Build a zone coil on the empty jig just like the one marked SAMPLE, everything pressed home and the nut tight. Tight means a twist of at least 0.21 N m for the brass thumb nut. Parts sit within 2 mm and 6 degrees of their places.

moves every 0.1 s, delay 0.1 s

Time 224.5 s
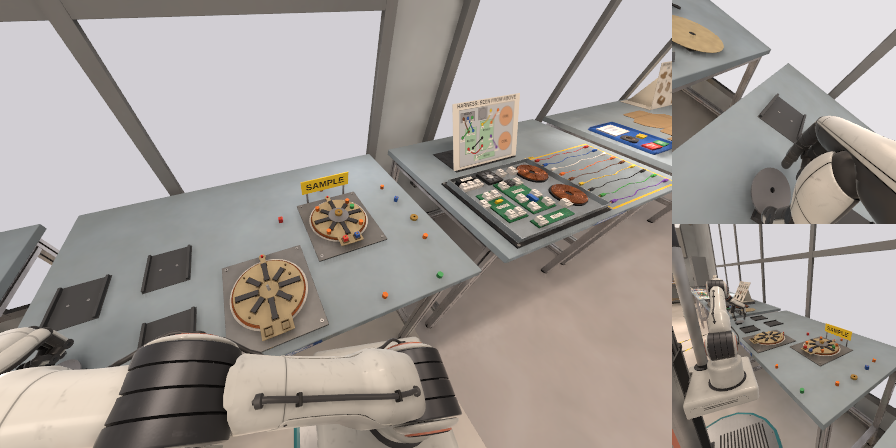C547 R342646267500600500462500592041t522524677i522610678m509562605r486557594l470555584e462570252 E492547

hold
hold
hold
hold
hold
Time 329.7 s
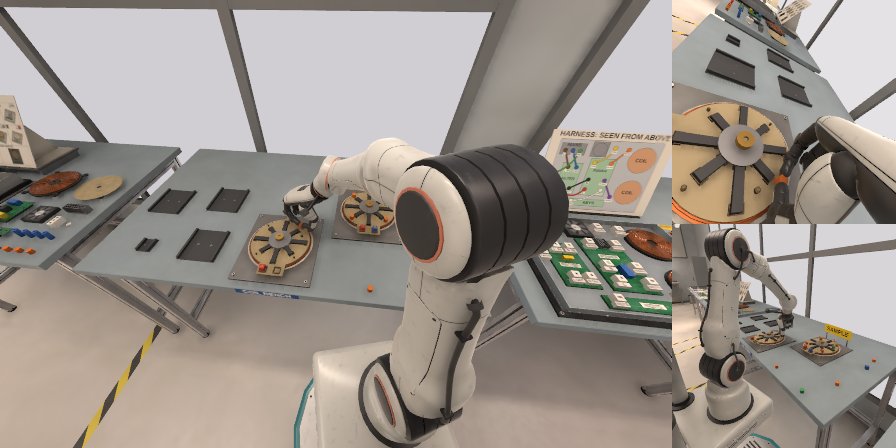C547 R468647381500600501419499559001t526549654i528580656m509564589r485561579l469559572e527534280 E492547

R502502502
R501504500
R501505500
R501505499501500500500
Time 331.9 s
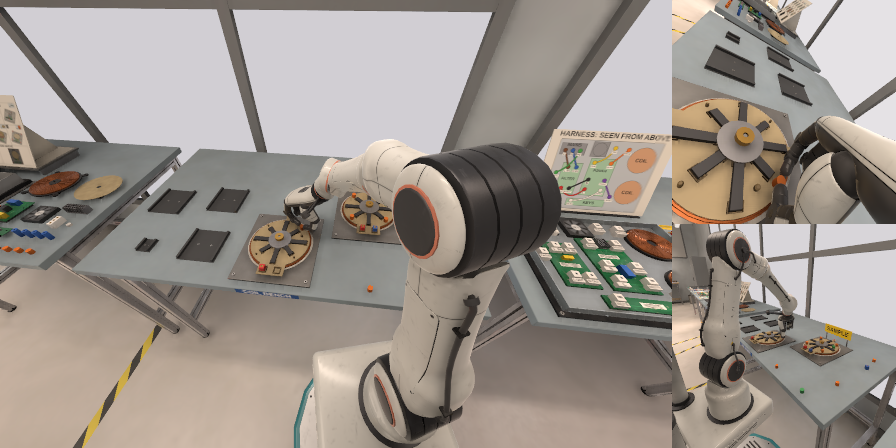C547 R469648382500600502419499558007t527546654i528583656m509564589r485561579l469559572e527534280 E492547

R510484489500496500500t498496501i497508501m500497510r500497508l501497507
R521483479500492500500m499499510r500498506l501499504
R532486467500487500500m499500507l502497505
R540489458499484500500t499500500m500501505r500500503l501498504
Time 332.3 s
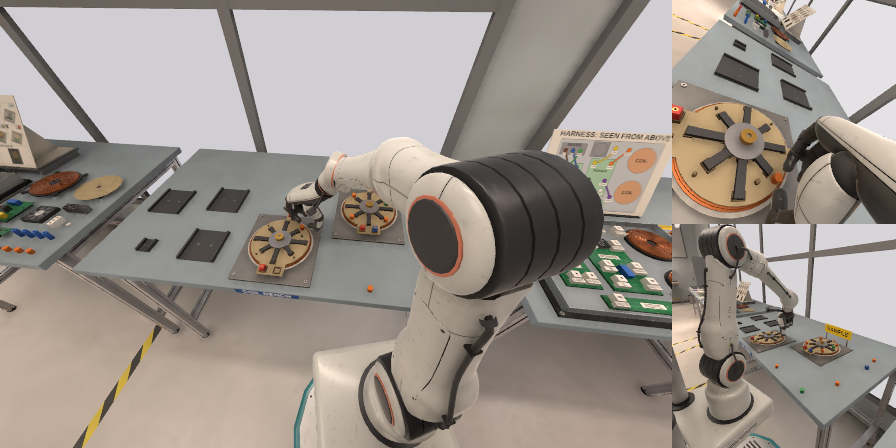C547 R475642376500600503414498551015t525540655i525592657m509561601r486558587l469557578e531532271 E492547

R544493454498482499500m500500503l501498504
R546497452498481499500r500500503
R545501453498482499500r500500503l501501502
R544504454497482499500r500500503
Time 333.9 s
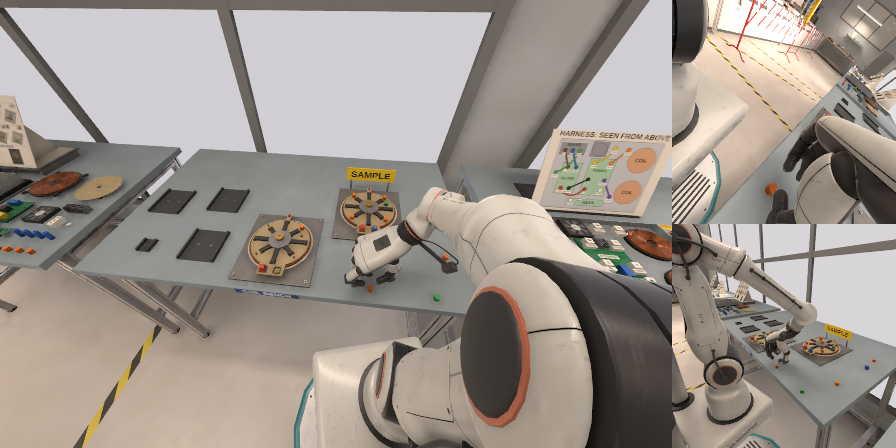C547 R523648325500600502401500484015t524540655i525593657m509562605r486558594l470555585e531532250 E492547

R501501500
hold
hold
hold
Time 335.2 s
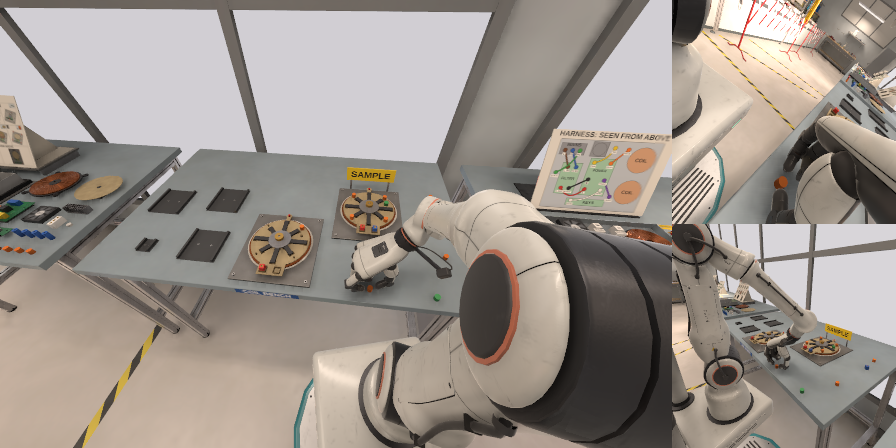C547 R524656325501600500401501484015t524540655i525593657m509562605r486558594l470555585e532532256 E492547

hold
hold
hold
Rt500503500i500497500
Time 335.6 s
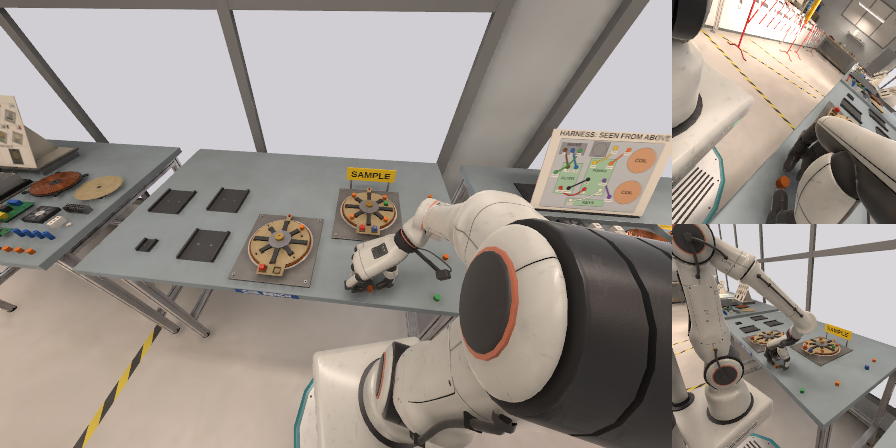C547 R524657325501600500401501484015t524540655i525593657m509562605r486558594l470555585e532532256 E492547

Rt500505500i500495500
Ri500495500
Rt500503500i500495500
Rt500502500i501494500
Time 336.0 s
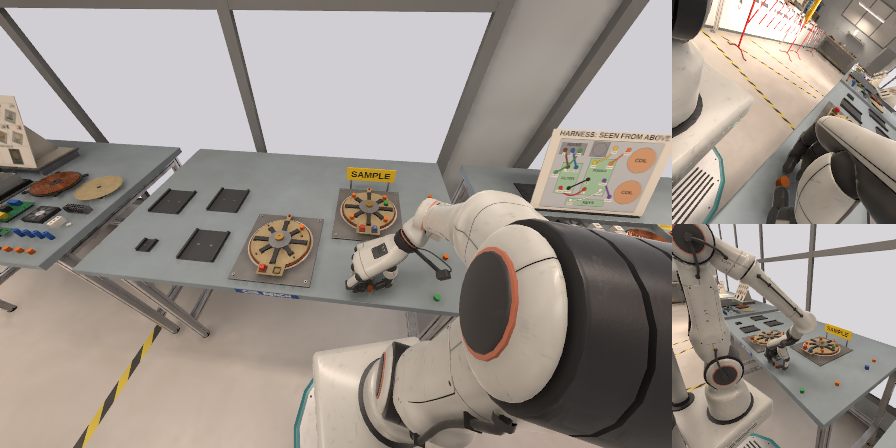C547 R524657325501600501401501484009t524545655i525588657m509562605r486558594l470555585e532532256 E492547

Rt500502500i501494500
Rt500503500i501494500
Rt500504500i500494500
Rt500500499i500499499
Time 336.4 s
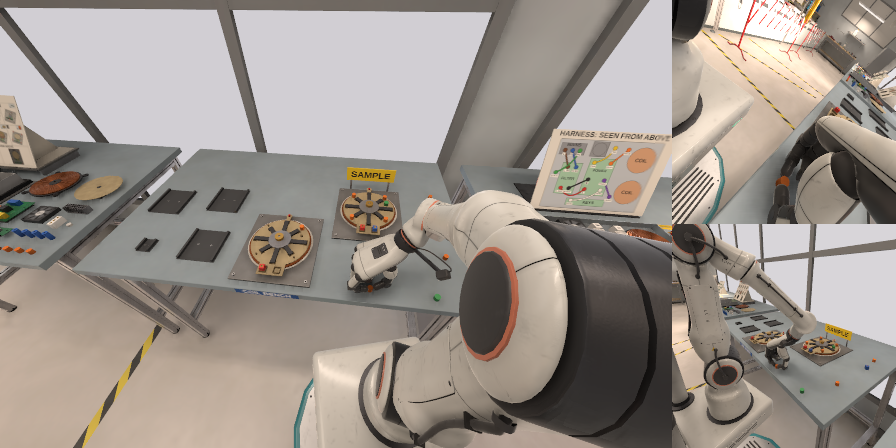C547 R524657325501600500401501484003t524548655i526581658m509561605r486558594l470555585e532532256 E492547

Rt501505497i501494496m500500498r500500498l501500498
Rt501510495i502489493m500500495r500500496l501500496
R500500500t502514493i503486492r500500496
Rm500500495r500500496l501501496
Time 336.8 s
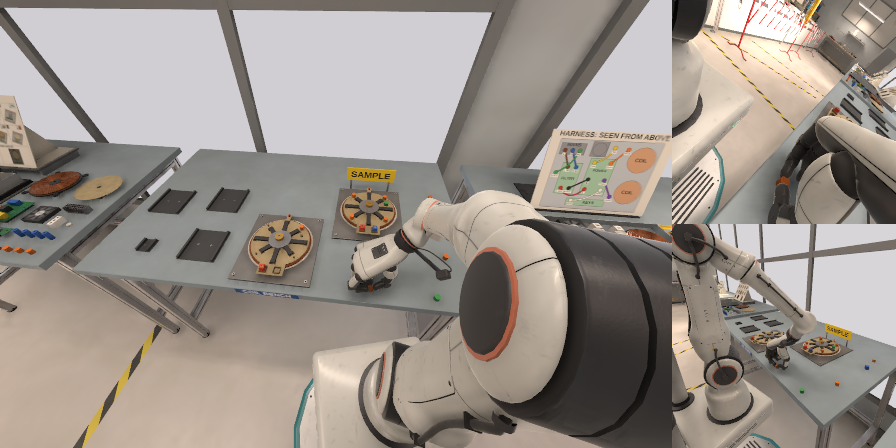C547 R524657325501600501401501484001t525549654i527580656m509562601r486558590l470555581e532532256 E492547

Rt502514494i502487493m500500496r500500496l501501496
Rm500500496r500501496
Ri501486493m500500496r500501496l500501497
Rm500500496r500501496l500501497
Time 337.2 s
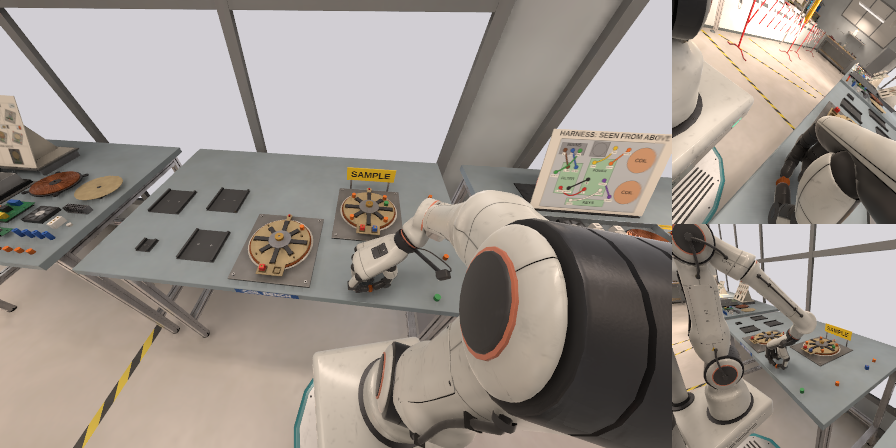C547 R524657325501600501401501484000t525549653i526580656m509562595r486558585l470557577e532532256 E492547

Rt502514495m500500496r500501496l500501497
R500498500m500501496r499501496l500501497
R499496500
R494491503m500502498r499502498l500501498
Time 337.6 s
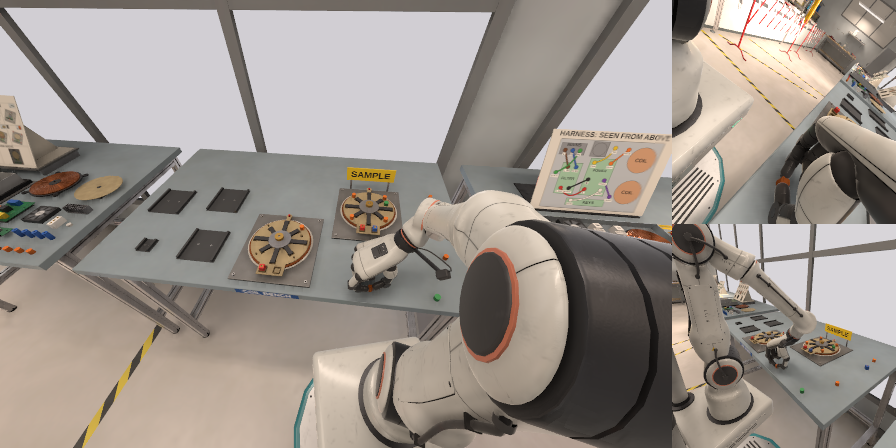C547 R523656325501600501401501484001t525549654i526580656m509563590r486559580l469558573e532532255 E492547

R486487506
R471484512
R457482518
R450483521
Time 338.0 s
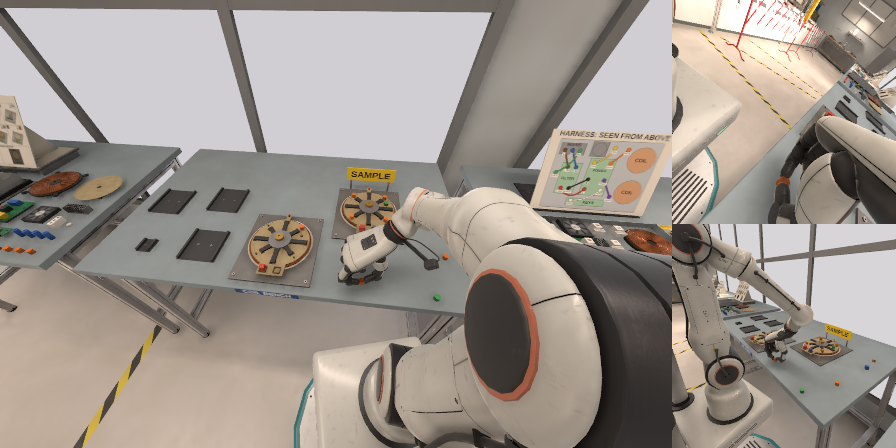C547 R512650330502600500401502484001t525549654i526580656m509564589r485560580l469559572e533532253 E492547

R448485522
R448489522
R446491523
R446494523
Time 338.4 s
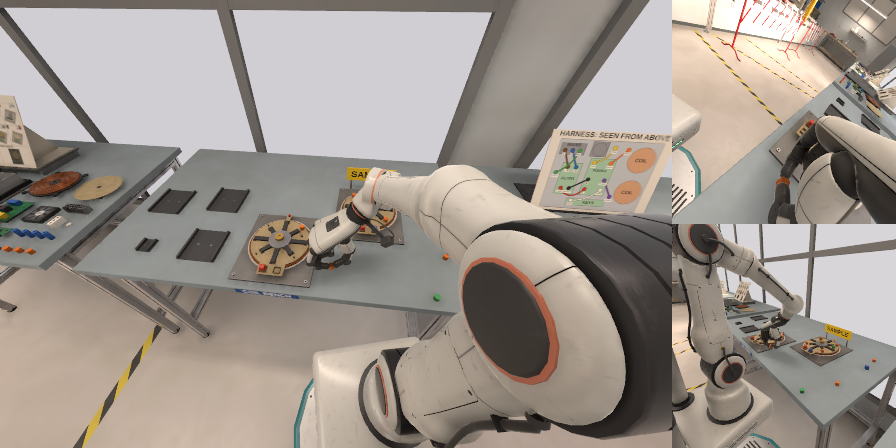C547 R492645338502600499401502484001t525549654i526580656m509564589r485560580l469559572e534532258 E492547

R448497522
R453501519
R461505516
R475507511
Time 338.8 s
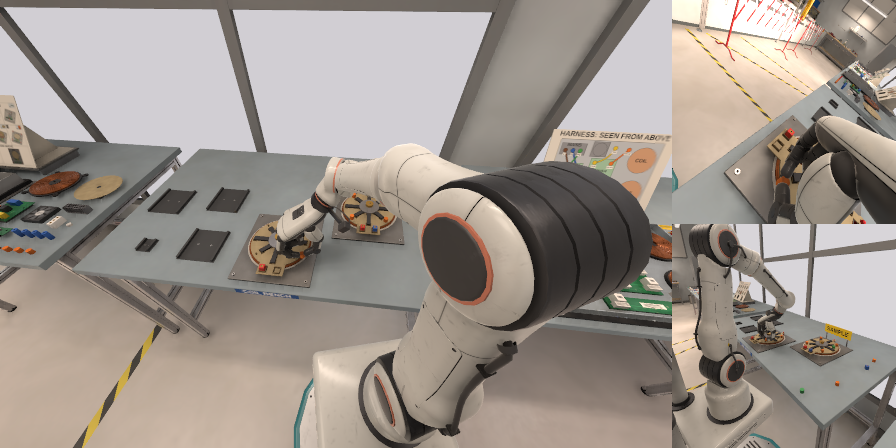C547 R468645348502600499401502484001t525549654i526580656m509564589r485560580l469559572e529533273 E492547

R487508506
R496505502
hold
R501499500
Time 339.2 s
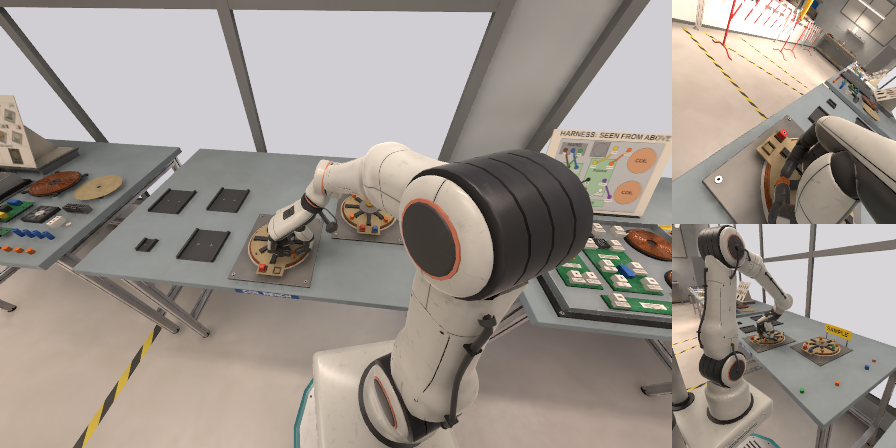C547 R464647350501600500401501484001t525549654i526580657m509564589r485560580l469559572e528533276 E492547

R501499500501500501500
hold
hold
R501501499
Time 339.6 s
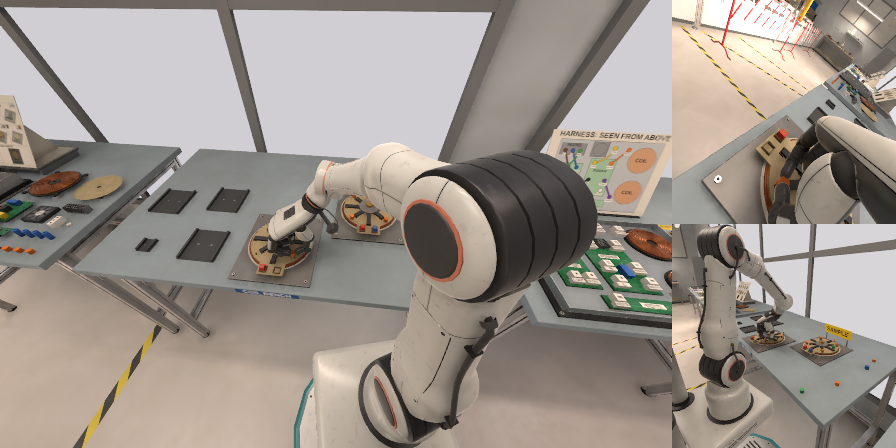C547 R464647350500600501401500484001t525549654i526580657m509564589r485560580l469559572e528533276 E492547

R501502499
R501504499
R501505499
R501505499
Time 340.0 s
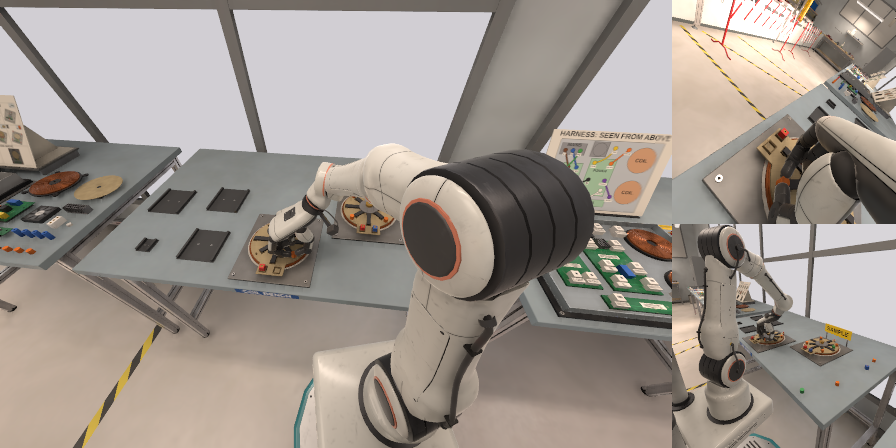C547 R464649350500600501401500484001t525549654i526580656m509564589r485560580l469559572e528533276 E492547

R501504499
R501504500
R501503500
R501502500
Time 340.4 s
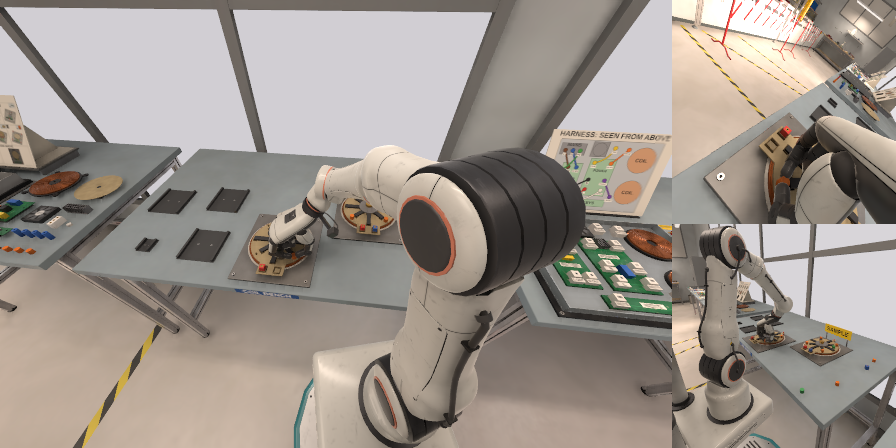C547 R464650349500600501401500484001t525549654i526580656m509564589r485560580l469559572e528533277 E492547

hold
R501500500
R501499500
R501498500
R501497500
R501497500
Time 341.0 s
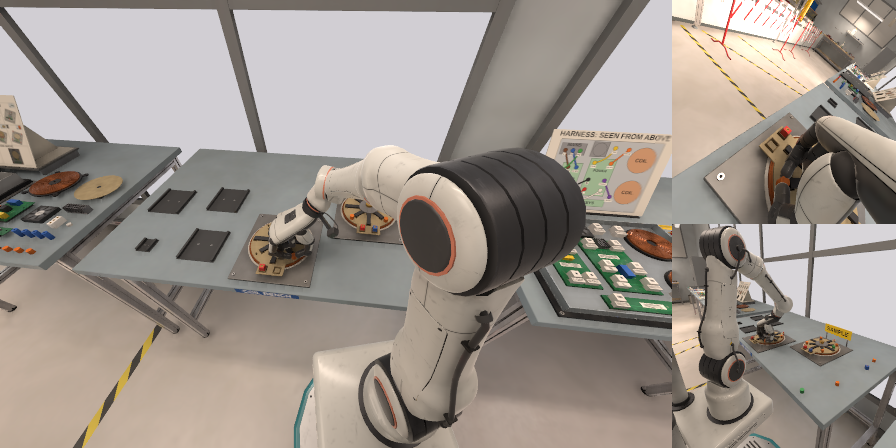C547 R464650349500600501401500484001t525549654i526580657m509564589r485560580l469559572e528533277 E492547

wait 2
Rt500507497i501492496
Rt500500499i500499500
Rt500499500i500501500
Rt500499500i500501500
Rt500498500i500502499
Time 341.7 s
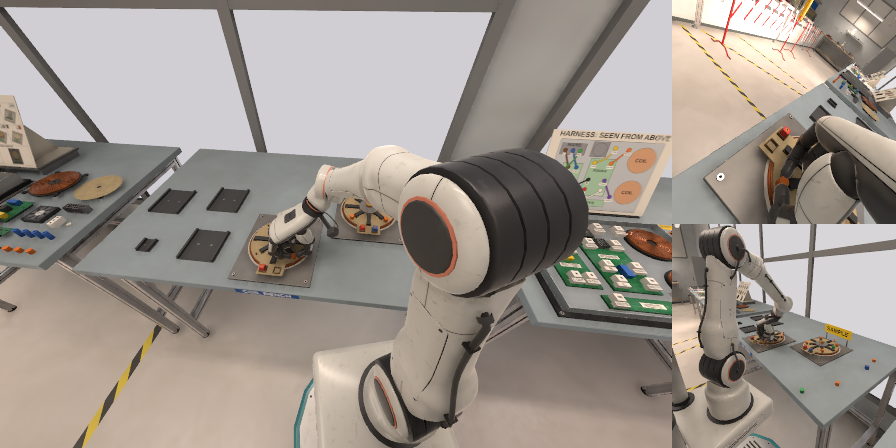C547 R464650349500600501401500484004t525548655i525581658m509564589r485560580l469559572e528533277 E492547

Rt500497499i500502499
Rt500492500i499510499m500499506r500500504l501498505
Ri499510499m500499508r500498505l500498504
Rt500497501i499507500m500500508r501496506l501498508
